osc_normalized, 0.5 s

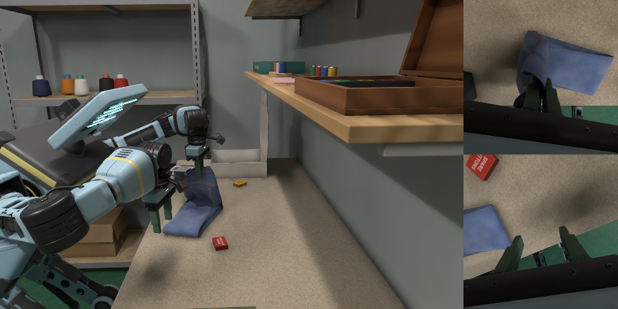R 474 -127 114, 1 10 -100, -19 -98 -10, 60. L 531 163 160, 2 9 -100, -19 -98 -9, 7. Base. Camera 756 -986 561, -9 96 -27, 100 9 -1

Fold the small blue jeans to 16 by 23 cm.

[0.000, 0.000, 0.000, 0.000, 0.000, 0.000, -0.10, -0.074, -0.325, -0.163, 0.142, -0.031, 0.003, 0.93, 0.000, 0.000, 0.000]
